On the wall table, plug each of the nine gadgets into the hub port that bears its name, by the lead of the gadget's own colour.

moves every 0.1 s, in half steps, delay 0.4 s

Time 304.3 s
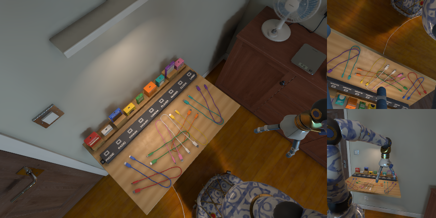C567 R620690298500600500433500426142t500418647i571541647m429541647e637622218

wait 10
B502500500
B509502500
B518503499
B527505499
B534506499
B540507499
B544508498
B547509498
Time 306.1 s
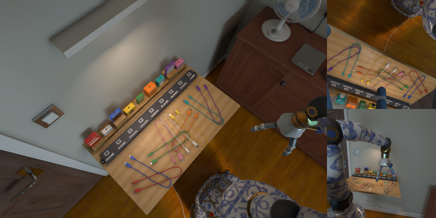C567 R615690301500600500433500426142t500418647i571541647m429541647e631622222

B548509498
B547508499
B544508499
B540507499
B534506499
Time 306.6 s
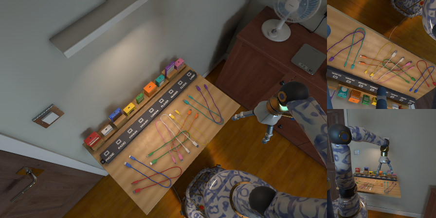C567 R595690314500600500432500426142t500418647i571541647m429541647e611622234

B526505499
B518503499
B509502499
hold
hold
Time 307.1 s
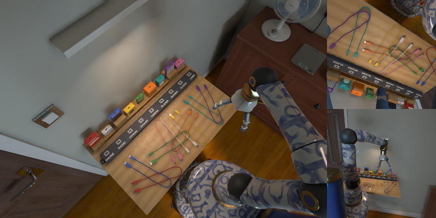C567 R578690325500600500432500427142t500418647i571541647m429541647e595622245

hold
hold
hold
hold
R482508510503514503500
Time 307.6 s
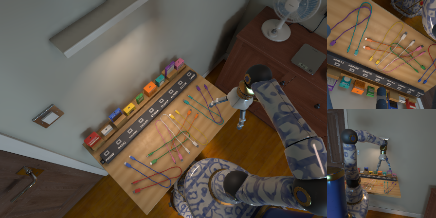C567 R577690326500600500432500427142t500418647i571541647m429541647e593622246

R461514521504534507500
R440500520506560511500
R430480513507582515500
R435464501508592521500
R442458497506596525500
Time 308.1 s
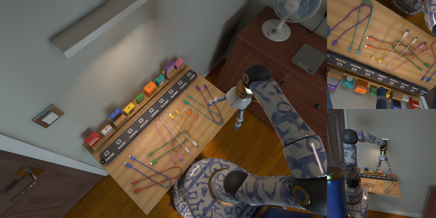C567 R573691328498600502424500435142t500418647i571541647m429541647e591622247

R449454493502598530500
R453454491499596533500
R457454490495594534500
R462454488494594535500
R462454488489594537500
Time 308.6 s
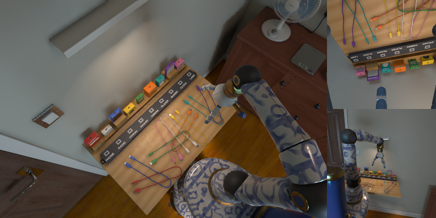C567 R556683329485598514402484510142t500418647i571541647m429541647e591622243

R463454487487592540500
R464454488485590544500
R464454488484588546500
R464452485480588550500
R464452485477584550500
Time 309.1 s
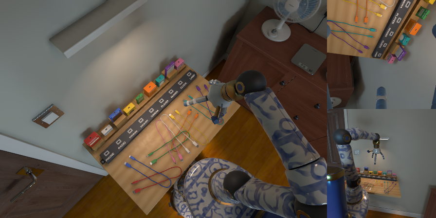C567 R545670326472592527453462580142t500418647i571541647m429541647e592624235

R464450485476580551500
R464448485473580554500
R461444482470578557500e494510472
R460442481470572557500e504508479
R461440482471564553500e505506483
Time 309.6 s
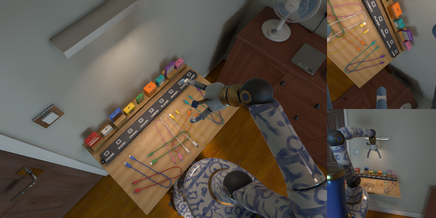C567 R535657323459583539538477590142t500418647i571541647m429541647e590626225

R464444482473554546500e503504489
R470454485482536533500e506502497
R479466488490520519500e504500501
R489480495e500500503
hold
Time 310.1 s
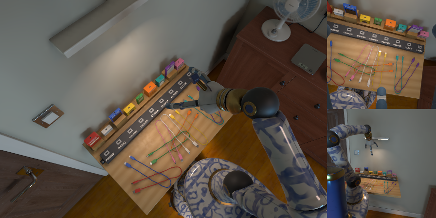C567 R525642319449571548583527549142t500418647i571541647m429541647e589627220

R500500500499500501500
hold
hold
hold
R500508500e500506500
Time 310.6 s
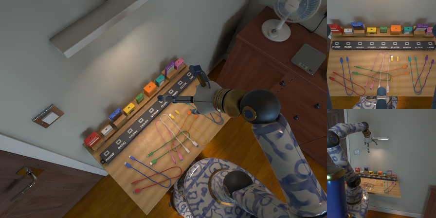C567 R522637317447569549584536540142t500418647i571541647m429541647e589628220

R500520500e500518500
R500532500e500532500
R499542501e500542500
R501552501e500546497
R500552500e501546496
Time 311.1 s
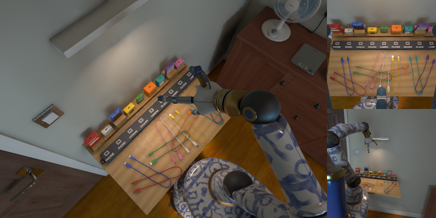C567 R522639317447569549584537540142t500418647i571541647m429541647e589629220

R500544500e501544499
R500542500e500542500
R501542501e500542500
R500542500e500542500
R500542500e500542500
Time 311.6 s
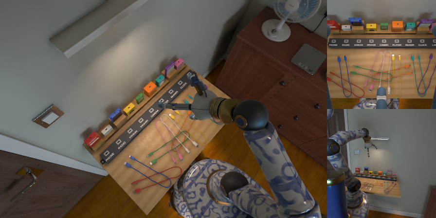C567 R522652317447569549584536540142t500418647i571541647m429541647e589641220

R499540501e500542500
R500540500e500542500
R500544500e500544500
R500542500e500544500
R500538500e500542500
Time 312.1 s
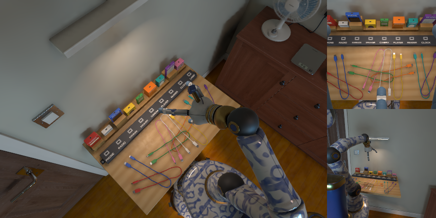C567 R522663317447569549584536540142t500418647i571541647m429541647e589652220

R500532500e499540501
R500518500e497528503
hold
hold
hold
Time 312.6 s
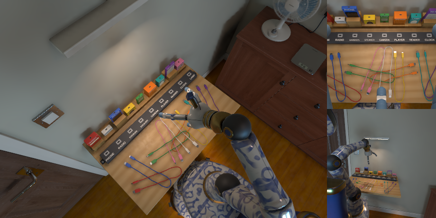C567 R522673317447569549584537540142t500418647i571541647m429541647e589663220

hold
R492512506t500502500i498499500m502499500
R480524509499498499500t500508500i493496500m507496500
R469538506496498499500t500512500i490494500m510494500
R465548499493496502500t500511500i490495500m510495500
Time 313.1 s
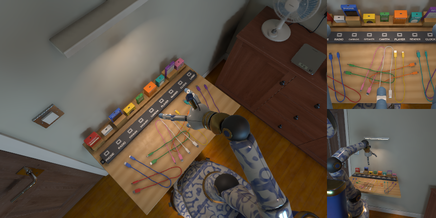C567 R522674317447569549584536540142t500418647i571541647m429541647e589664220

R463554489490496502500t500509500i491495500m509495500
R464554482489496500500t500506500i491495500m509495500
R464554474489496500500t500505500i491494500m509494500
R465552470489496500500t500505500i491494500m509494500
R470548465489494500500t500506500i491494500m509494500
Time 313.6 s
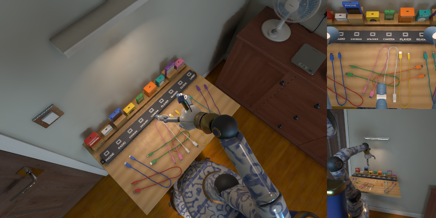C567 R514684317446571545583538540120t500432647i559534647m441534647e588663223

R471548467489494500500t500507500i490495500m510495500
R472548465486494500500t500508500i490495500m510495500
R472550462484494499500t500508499i490495496m510495496
R474548461484494499500t500509500i490494492m510494492
R474548461486494500500t500508500i490494489m510494489
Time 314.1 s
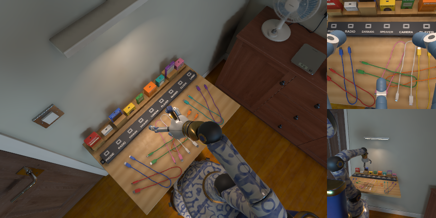C567 R506697310444575536582542539096t500440647i547527647m453527647e588663223

R474548461486494500500t500510498i490494489m510494489
R475546460484494499500t500512493i492495493m508495493
R476546458484494499500t500512489i497498496m503498496
R476546458484494499500t500512488i498498498m502498498
R475546460484494499500t500510494i498499499m502499499
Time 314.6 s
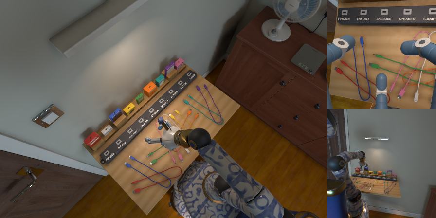C567 R498711299443579522580547538061t500453647i530517637m470517637e588662225

R475548460484494499500t500507500i491495496m509495496
R476548458486494500500t500494505i499500500m501500500
R478546457486494500500t500497500
R479546458486494497500t500500496
R479546458486494497500t500505495m498501501
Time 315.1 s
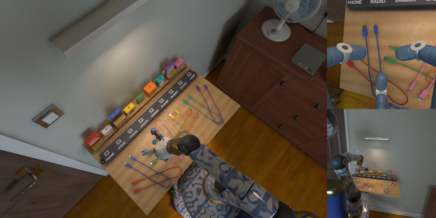C567 R491723287443582508578551535040t500471635i524514632m476514632e587661229

R479548458487496499500t500504497i495497498m505497498
R479548458487496499500t500510496i485491492m515491492
R479548458487496499500t500501500i501500501m499500501
R481548459489496500500m495503502
R482550461489496500500
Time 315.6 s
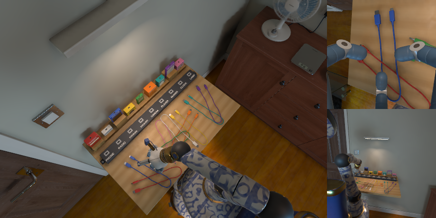C567 R485736276444583495578554532040t500471633i524514632m476514632e584659235

R484550462490496499500
R487550468491496497500
R490544476494496500500
R493534485496498502500
R497526492
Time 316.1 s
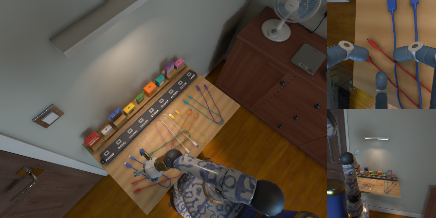C567 R480750265445582484577557529039t500472633i524513633m476514632e578658244

hold
R501504499
R500500500
R500500500
R496500499500500497500t500504500i497499500m502499501
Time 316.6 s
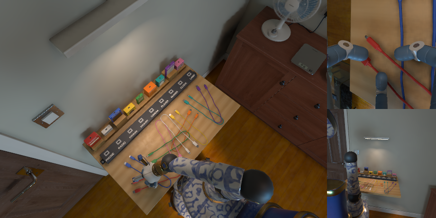C567 R478758261446582481577558528040t500472633i524514633m476514632e573658250

R474506486503500489500t500506500i495498500m504498501
R453512477504500482500m504498500
R459516483504500487500t500504500i495497500m505497500
R484516493t500503500i495497500m505497500
R501516499i495497500
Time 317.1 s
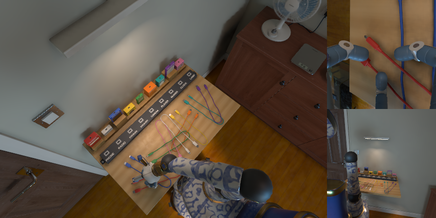C567 R477758260448584481579555529036t500475633i522513633m477513633e571658252

R500514500t500503500i495497500m505497500
R501514501t500503500i495497500m505497500
R504514501t500504500i495497500m505497500
R504510501t500504499i495497499m505497499
R503508500t500505500i495498500m505498500
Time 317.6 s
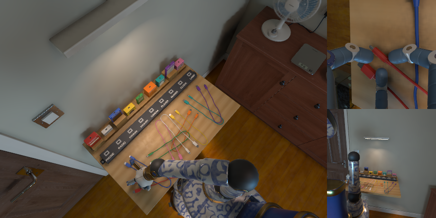C567 R472763258453587483582550530022t500480633i515509633m483510633e565659258

R501506501t500505500i495498500m505498500
R504506501t500504500i495499500
R504508501t500504500i499501500m501500500
R504510501t500504500i500501499
hold
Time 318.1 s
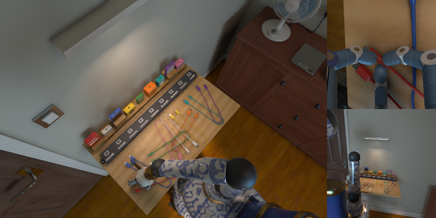C567 R472765258453587483581550530008t500485632i509504633m490505633e564659259

hold
Rt500502502
hold
R500508500
R500500500t500500501i495498497m506498496
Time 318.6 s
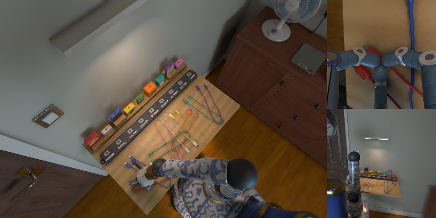C567 R473765258453586483581550530004t500490630i509504632m490504633e564659258

R500490500
R500476500
R501462499t500501500i494497496m507497496
R500456500t500502499i493497495m507497495
R500456500t500502499i492497495m508497495
R501472501t500502499i491497494m509497494
R500488500t500503499i491496494m510496494
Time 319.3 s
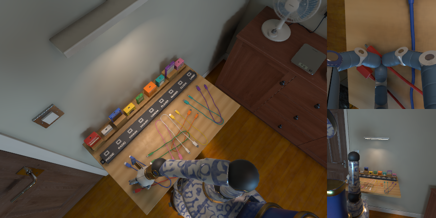C567 R473762258453587483581550530003t500490631i509504632m491504632e566659257

Ri490496493m510496493
Rt500504498i489496492m511496492
Ri488495492m512495492
R500496500501500499500t500505498i487495491m513495491
R504474496510498498500t500505497i487494490m514494490
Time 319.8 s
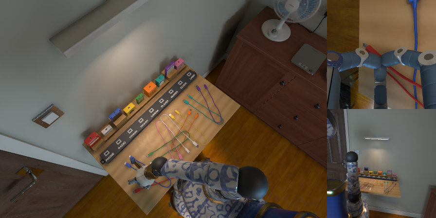C567 R473754258453587483581550530001t500492630i509503632m491503633e570658252

R504448493523494497500t500506496i486494489m515494489
R493424499544486495500t500507496i485493488m515493488
R475414512562478490500t500507495i484493487m516493487
R455422529572470486500
R440438545576466484500t500508495i483492486m517492486
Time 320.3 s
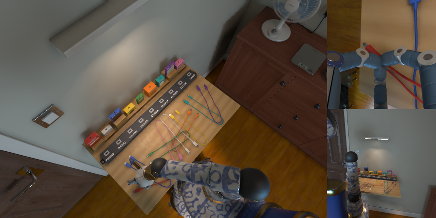C567 R474749257455588489581546535001t500492630i508503633m492503633e574658249

R429452554575460483500t500509494i482492485m518492485
R429460554573456481500
R429468557572452477500t500510493i481491483m519491483
R431476558569448474500
R429482560566444472500t500511493i480490482m520490482e439526535
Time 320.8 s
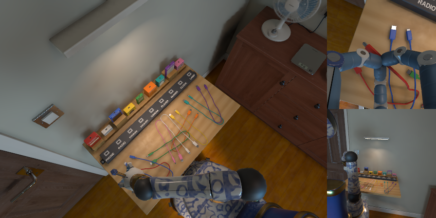C567 R463731267463587533569503572001t500493630i508503633m492503633e565659255

R431484561562440470500t500511492i479490481m521490481e450524532
R428488564557438469500i479489480m522490480e461522532
R428490567552438469500t500512491i478489479m522489479
R424492571547438468500t500513490i477489478m523489478
R422494572542438468500
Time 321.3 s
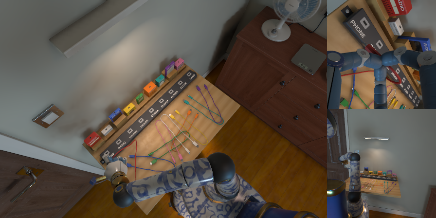C567 R444723283458567561525444579000t500493630i508503633m492503634e548665265

R426500568533446474500i476488476m524488476
R435504562525456480500t500514489m525488475
R450510549515472487500i475487475
R465514533508486494500t500515488i475487474m526487473
R482512516i474487473
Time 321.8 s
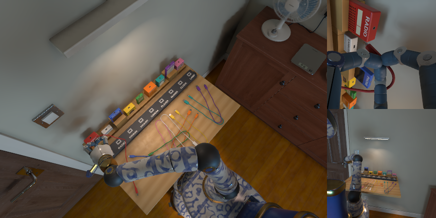C567 R424720301443557559470418549000t500493630i508503633m492503634e539671275

R494506506t500516487i474487472m527487472
Ri473486471m527487470
Rt500517486i473486470m528486470
hold
hold
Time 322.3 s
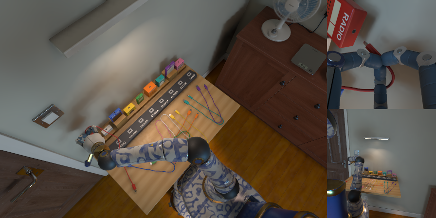C567 R416722309439556556459417538000t500493631i508503634m492502634e535676279

Ri472486470m528486469
hold
hold
hold
R500508489501500493500
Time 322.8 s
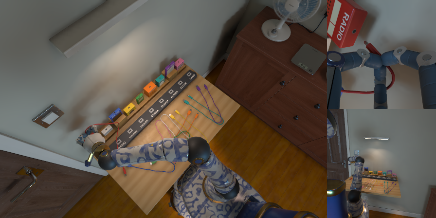C567 R416722309439556556459417538000t500493631i508503634m492502634e535676279

R498518479504500487500t500518485
R498522482504500490500
R500520494
R500514503i472485469
R499508507e497506511
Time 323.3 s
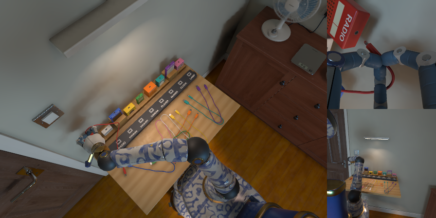C567 R416724306442558557455419537000t500493631i508503634m492502634e533677279

R499504507
R499504510
R497502509
R499502507
R499504504m529486468
